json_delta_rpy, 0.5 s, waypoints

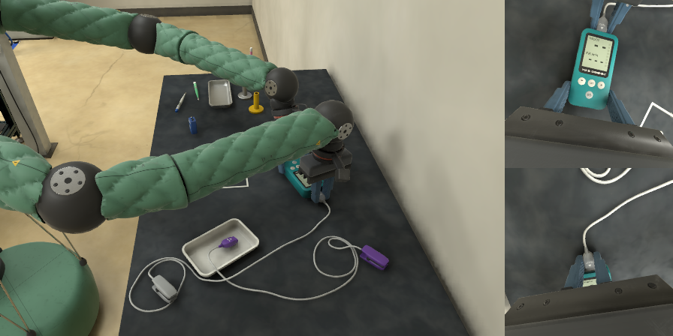R 1046 -261 871, 0 0 -100, -94 -35 0, 19. L 1004 -142 870, 15 -44 -88, -95 -32 0, 65. Camera 818 -919 1520, 7 76 -64, 100 -9 0

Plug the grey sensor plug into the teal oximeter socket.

{"right": {"position": {"x": -3.6, "y": 9.8, "z": 0.0}, "rotation": {"roll": 0.3, "pitch": 0.2, "yaw": 0.2}, "grip": 0.00}, "left": {"position": {"x": 0.3, "y": -1.8, "z": -2.0}, "rotation": {"roll": -0.2, "pitch": -0.3, "yaw": 0.2}, "grip": 0.50}}
